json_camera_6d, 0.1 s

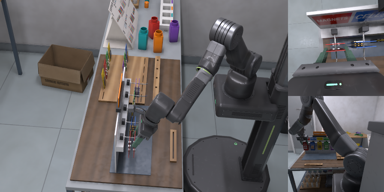R -35 176 1550, -45 64 62, 5 -68 73, 54. Base. Camera 1375, 4 -73 -68
{"arm": {"position": [-0.035, 0.176, 1.550], "rotation": [-0.893, -0.358, -0.272, 0.048, -0.677, 0.734], "gripper": 0.054}, "base": [0.000, 0.000, 0.000]}

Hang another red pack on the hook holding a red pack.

{"arm": {"position": [-0.039, 0.177, 1.552], "rotation": [-0.894, -0.357, -0.272, 0.048, -0.678, 0.734], "gripper": 0.068}, "base": [0.000, 0.000, 0.000]}
